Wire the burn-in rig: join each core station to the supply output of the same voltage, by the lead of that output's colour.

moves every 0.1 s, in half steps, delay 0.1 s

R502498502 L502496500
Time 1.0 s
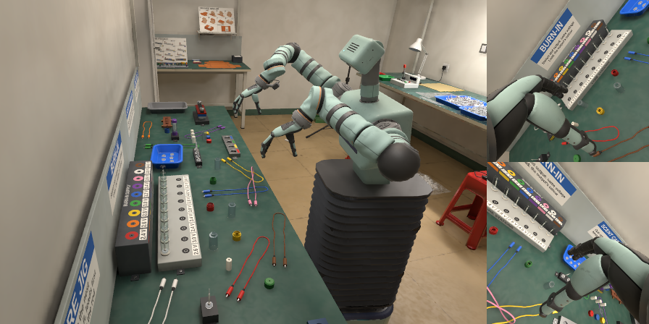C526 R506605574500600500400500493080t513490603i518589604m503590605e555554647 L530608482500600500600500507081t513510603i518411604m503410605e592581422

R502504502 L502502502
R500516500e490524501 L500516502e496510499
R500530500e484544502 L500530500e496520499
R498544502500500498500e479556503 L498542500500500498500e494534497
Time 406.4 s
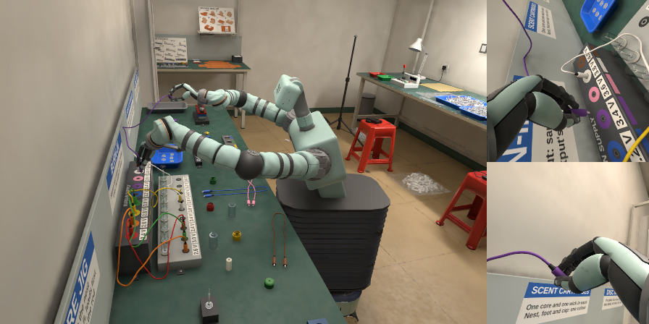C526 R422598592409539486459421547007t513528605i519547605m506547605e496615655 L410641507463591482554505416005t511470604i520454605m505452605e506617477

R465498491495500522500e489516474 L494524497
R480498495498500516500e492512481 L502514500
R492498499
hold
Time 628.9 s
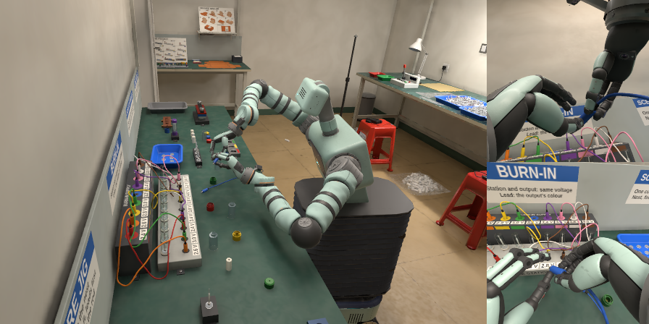C526 R479639534495578437404513525005t514530604i520551605m506546605e520594628 L477638526413517546534588533022t513479604i520444606m505444605e551653445

R508496501t498510496i499491497m500496498 Lt499497501 B501504496
R508498501500498500500t500512496i499493498m499495497 B501503497
Lt501497500 B501503497
R508498501500496500500 B501503497
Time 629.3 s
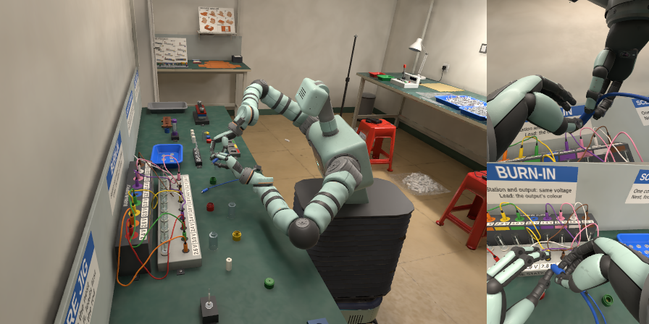C526 R479638534494577437404513525004t514531604i520552606m505545605e520594628 L477638526413517547535588532022t512478605i520444606m505444605e550653444

Lt501496499 B500503497
R506498501 B500502498
B501502498
R506498501 Lt502497500
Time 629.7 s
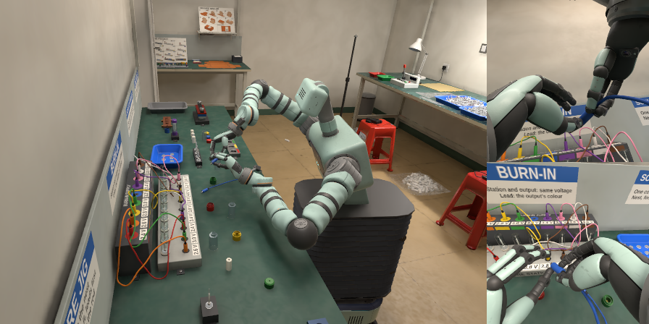C526 R479638534494577437404513525002t514533604i520554606m505542603e520594628 L476638526414517547535588532021t512477605i520444606m505444605e549653443

B500501499
R506498501
Lt502497499 B500501499
hold
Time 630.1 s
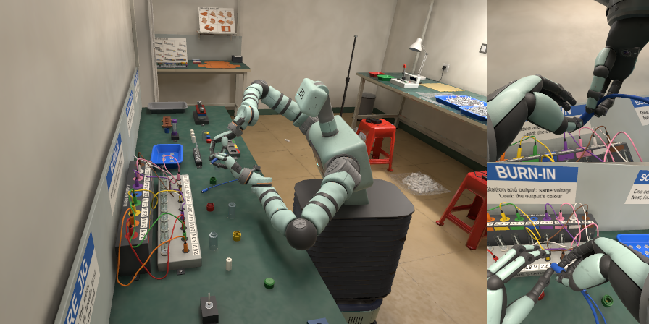C526 R479638534494577437404513525002t514533604i520554606m505542603e520594628 L476638526414517548535588532021t512478605i520444606m505444605e548653443

R506500499500498498500 B500501499
B501502498
R508498499500496500500 B501504497
R508498499 Lt502496499 B501505495
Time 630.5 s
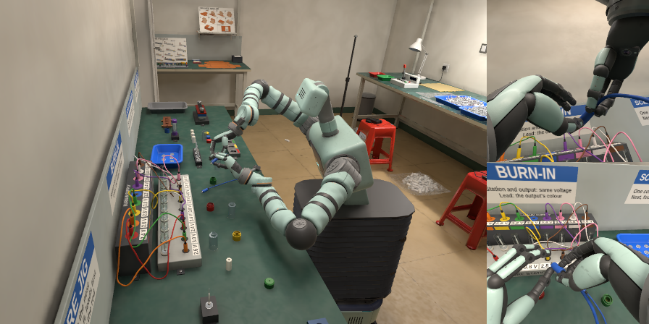C526 R479638534494577437404513525002t514533604i520554606m505542603e521594628 L476638526414517548535588531022t512478604i520444606m505444605e547653443

R510498499500496498500 B502507493
R512498500500496498500 B502508492
R512500498500494500500 B502509491
R516500498500494500500 Lt501495500 B502511490
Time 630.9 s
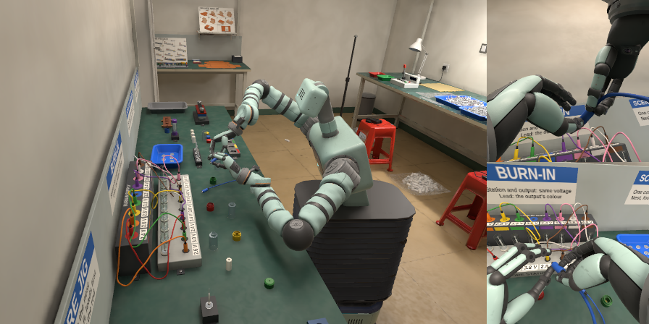C526 R479638534494578437404513525002t514534604i521556606m505542603e522594628 L474638526415517550536588531022t513479604i520444606m505444605e544653441

R518500500500494498500t499505498i499488497m500499500 B503512489
R516500498500492498500t499502499i499488498m500500501 Lt501494500 B503513488
R516500498498492498500i498487497 B504513487
R518502498498492498500t499503499 B504514486
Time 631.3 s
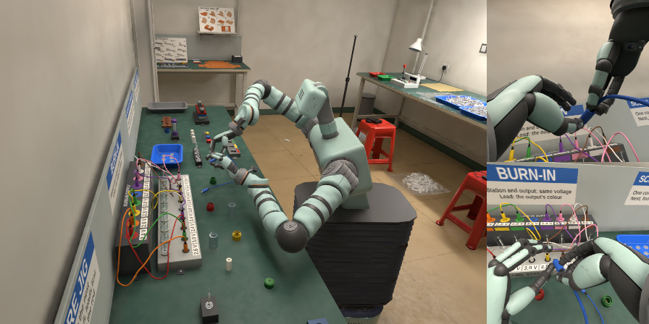C526 R479638534494577437404512525005t515533604i522559607m505543604e523594628 L472638526417517553537588529023t512479605i520444606m505444605e538653438

R516502500500492498500t499504499m500498499 Lt502494499 B504515485
R514496502500494498500t500503499 Lt500501500 B504516485
R516496502500494500500t499496502i501501501m501501501 Lt499503500 B504516485
R514496502500494500500t499500501i501498501m501499501 B504515485
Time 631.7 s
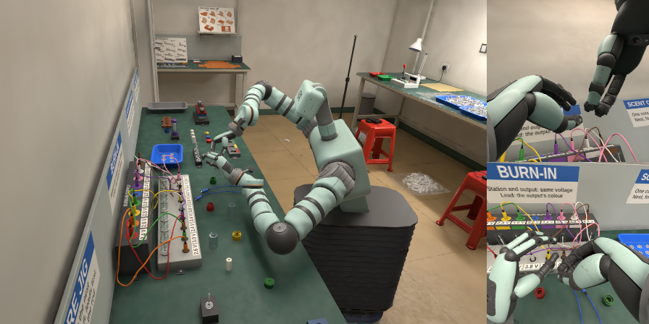C526 R479638533495577437404514524000t514536603i519546604m505542604e525595627 L468638526419517557538588528018t513474604i520444606m505444605e531653436

R514496502500494500500t499501501 Lt499502500 B504515484
R514498504500492500500t499503500i500495500 B503515485
R514498502500492500500t500503499i499498499m499498499 Lt500501500 B503515485
R500496500500502500500t500508497i499496498m499495498 B499495504
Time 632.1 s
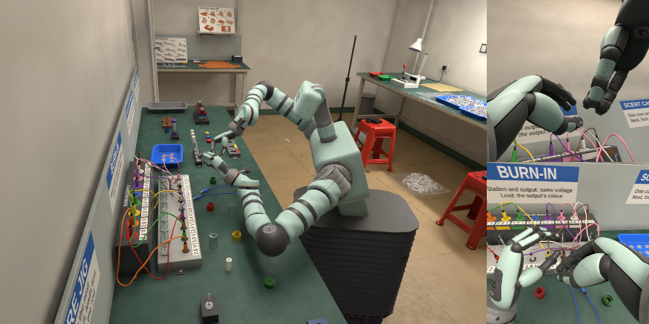C526 R479639533495577437404513524000t513535605i520544606m506542605e527595626 L465638527422517560539588526020t513477604i520444606m505444605e523654434

Rt501513495i498495498m499493497
hold
Rt501511496
hold
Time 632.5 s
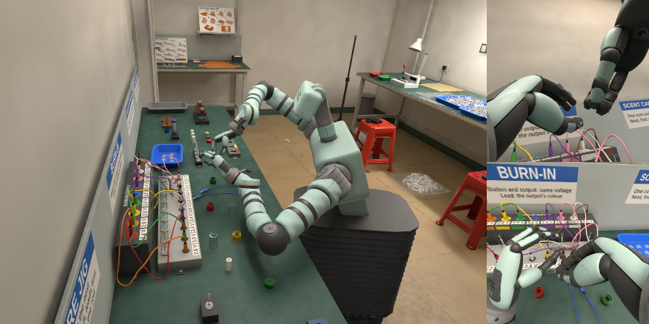C526 R480638536495577436404513524000t513538604i520544605m505540605e526595627 L467637529421517559539589526021t513477604i520444606m505444605e526654435

hold
Rt500509496i499495498m499496497
hold
hold
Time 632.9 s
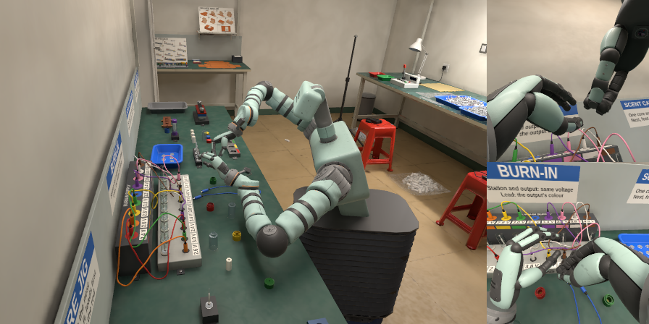C526 R479639533495577437404513524000t513538604i520544605m504540605e526595627 L466638527421517559539588527021t513477604i520444606m505444605e526654435

hold
Ri499496498
hold
hold
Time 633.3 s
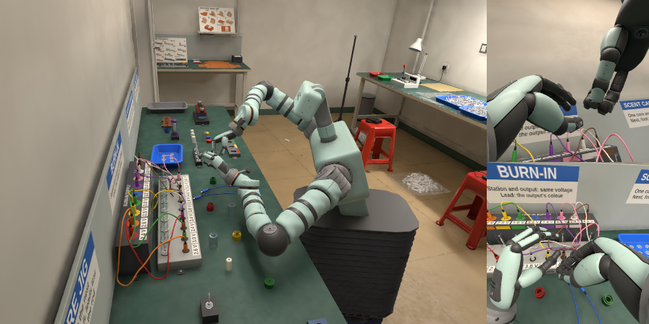C526 R479639534495577437404513524000t513538603i520544605m504540604e526595627 L466638527421517559539588527021t513477604i520444606m505444605e526654435

hold
Rt500508496m500497498
R503496504502498502500t500502499i500499500m500499500 L502498502498500498500
R503496508508494503500t499499499i501500500m501500500 L501502506493504493500
R504496515515486506500m501500500 L499508510484508486500
R507496525525476511500 L496518516471510476500
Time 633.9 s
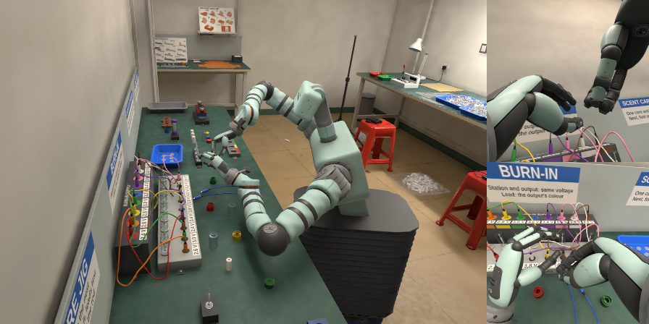C526 R479639535496580440403511521000t513536603i521544605m504541605e527595628 L466639528423522560543588522021t513477604i520444606m505444605e526650434

R508496533532468516500 L497524522464514469500
R509496537536466517500i499499500 L497526524460516465500
R509498539538464517500 L493526523458516462500e487422506
R509498537540464519500 L493528523456516462500
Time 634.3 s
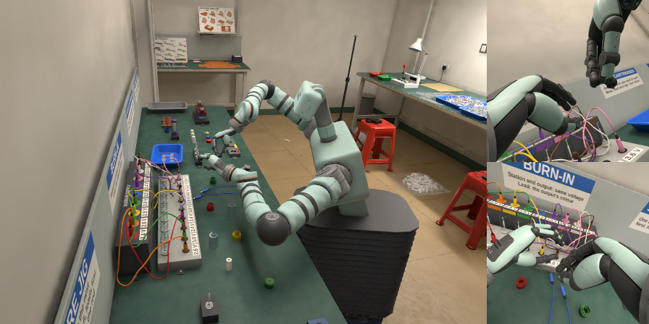C526 R481639543498592461400497498000t512536603i520544605m505541605e529594632 L465647532439555557564577494021t513477604i520444606m505444605e524636434

R509498537540464519500 L493528525456518462500
R509498537540464517500t500502500 L493528525458518462500
R509498537538464517500 L492530527458516462500
R512498536538464517500i500498500 L492530527456516462500
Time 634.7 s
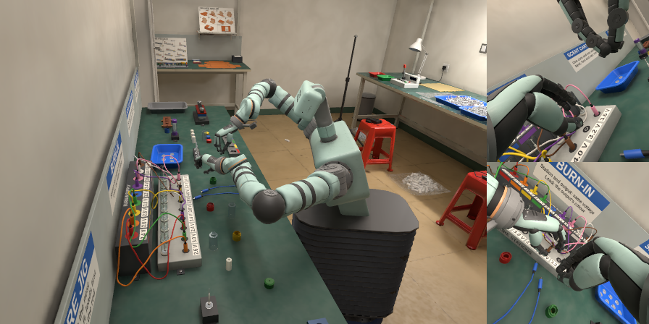C526 R482639552491599489406488468000t513536603i520544605m505541605e531594636 L463655537465585540579550464021t513477604i520444606m505444605e519622441

R511500538538464517500i499498499 L494530528456516464500
R512500536538466517500t499502499i499498499 L495530526460516465500
R510500532532470514500 L497526524466514469500
R507498521523478509500m500499500 L500516518475510479500
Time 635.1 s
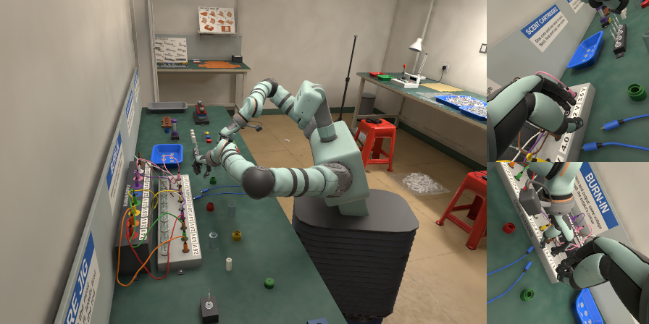C526 R484640560478597513420489441000t513536603i520543605m505542605e533595641 L462663542494599514582513444021t513477604i520444606m505444605e512613456

R506498513513488506500 L501510510484506486500
R505496505506494503500t499503500
hold
R502498498m500498499 L504496501500500500500
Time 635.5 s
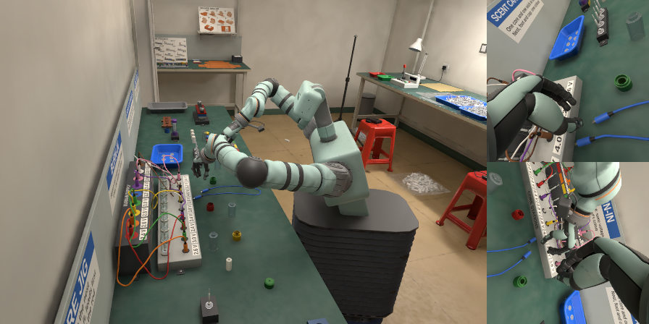C526 R484640563472594519426492433000t512536604i520543605m505542605e534595642 L462665543503600504580500440021t513477604i520444606m505444605e510613460

hold
hold
hold
hold
R502496498 L502498496
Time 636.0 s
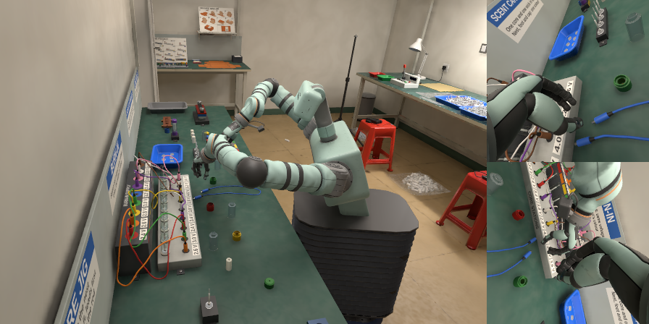C526 R484640563473594519426492433000t512536604i520543605m505542605e534595642 L462665544503600504580500440021t513477604i520444606m505444605e510613460

R502496496
Rm500499499
hold
hold
B499502498
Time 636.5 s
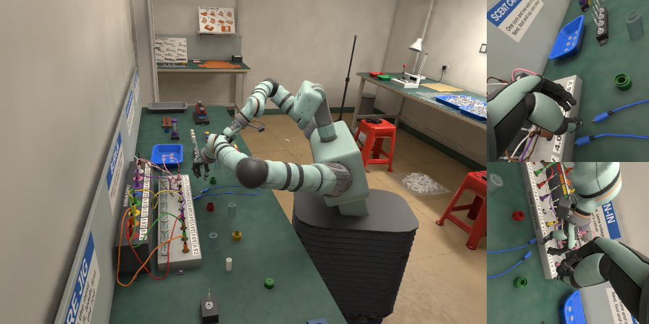C526 R484640563473594519426492433000t512536604i520543605m505542605e534595641 L462665543503600504580500440021t513477604i520444606m505444605e510613460

B495511491
L502496498 B489525481
Rt500502499 B483537471
B479546464
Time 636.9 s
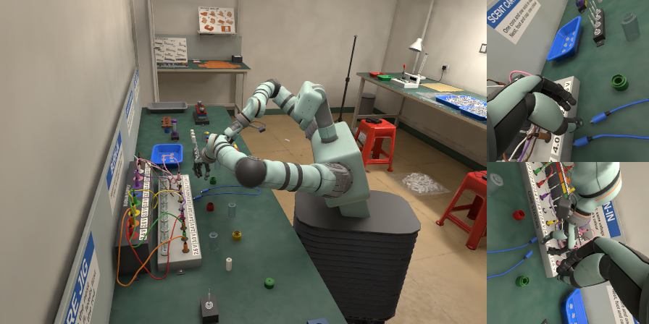C526 R487640562474594520423492437000t512536604i520543605m505542605e543594635 L464666543503600503578499437021t513477604i520444606m505444605e509613455

B477550461
B478550461
B481544465
B485534473
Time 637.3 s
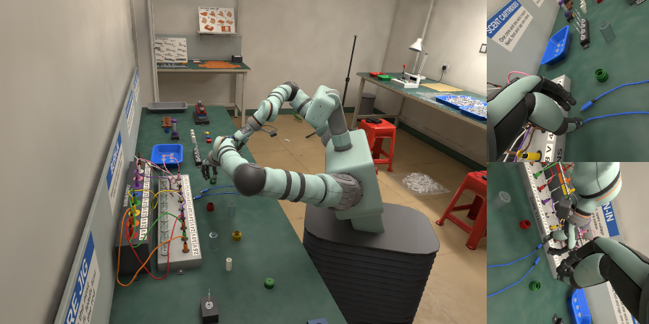C526 R498640553476594523416492446000t512536604i520543605m505542605e561595622 L473665537503600504570500428021t513477604i520444606m505444605e506613447

R499500506 B490521484
hold
hold
hold
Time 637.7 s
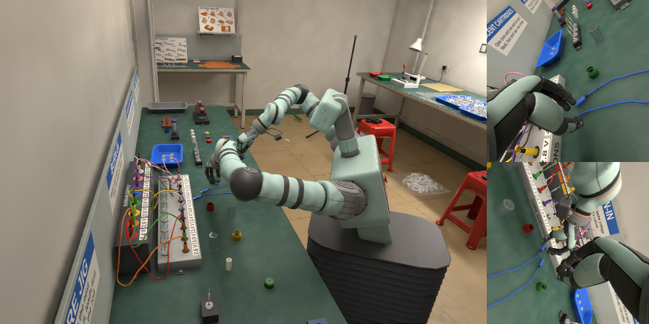C526 R501640550477594524414492449000t512536604i520543605m505542605e565595618 L475665535504600503567500425021t513477604i520444606m505444605e506613445

hold
hold
hold
hold
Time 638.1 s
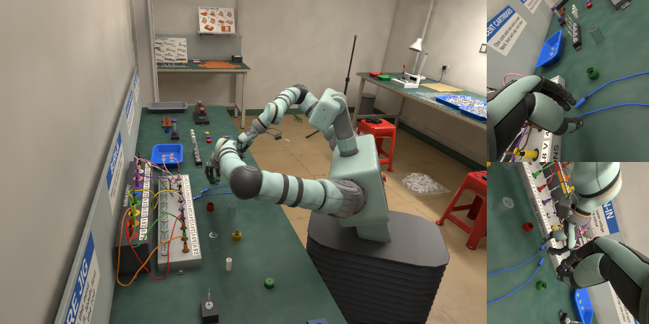C526 R501640550477594524414492449000t512536604i520543605m505542605e565595618 L475665536504600503567500425021t513477604i520444606m505444605e506613444

hold
hold
Rt499502499
R500496498498502500500i500499499 L502496498
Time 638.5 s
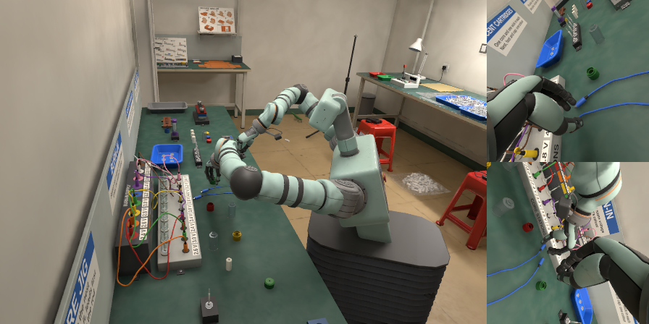C526 R501640551477594524414492449000t512536604i520543605m505542605e565595618 L475665536504600503567500425021t513477604i520444606m505444605e506613444

R496496499494508497500t499495500i500505500m500505500 L498496498
R486498502489516495500t499486501i502512501m501514501 L494498499
R473498505479528489500t499482501i501516501m501518501 L490498499500502502500
R465498506472538486500i500512500 L484496496500504502500
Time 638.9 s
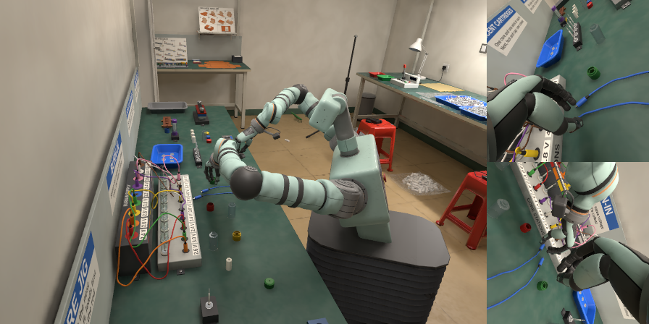C526 R498640551482597519410492458010t512528604i521551606m505551606e563595616 L474665536504600503566500425021t513477604i520444606m505444605e506613445

R463498505468542486500 L483496494498504502500
R461500507466544484500t501497500 L483496494
R461500507466546484500m500501499 L482496496500502502500
R461498507468546484500i500501500 L482498496500504502500
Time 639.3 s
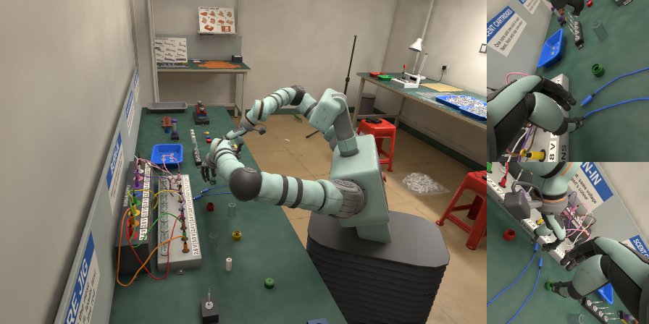C526 R490641551499600497400498491029t512518605i520560605m505561606e560596613 L469665534503600502565500424021t513477604i520444606m505444605e505614445

R461498507468544484500 L482496496500504502500
R461500507466544486500 L482496496500504502500
R463500507466544486500 L482496496498504502500
R463500507468544486500 L482496496
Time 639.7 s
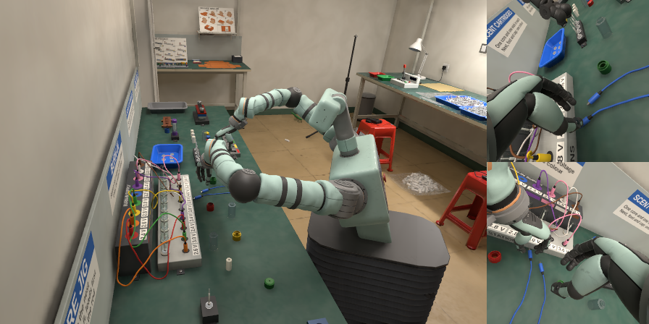C526 R481641552506595471404513524030t512518605i520561605m505561605e556598610 L465665533502600502562500422021t513477604i520444606m505444605e505616445

R465502508468544484500 L482496496500502502500
R465502508466546484500 L484498496500504502500
R465502506466546486500 L484498496500504502500
R465502506468544486500 L482496496498502502500
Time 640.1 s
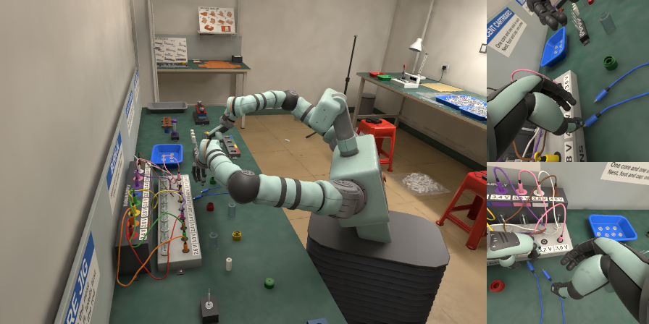C526 R472642553503584446420535549030t512518605i520561605m505561605e552600606 L461665533501600501560500420021t513477604i520444606m505444605e504617446

R467502506470542486500 L482494496498502502500
R471500506472538486500 L486496496500504502500
R481498504479528489500 L490498499
R490498501487518494500 L494496499500500502500
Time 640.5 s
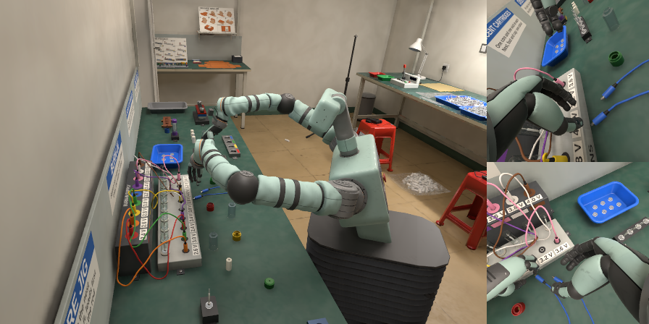C526 R464642554493570429442555560030t512518605i520561605m505561605e549603603 L456665532500600500558500419021t513477604i520444606m505444605e504618447

hold
R502498500
hold
hold
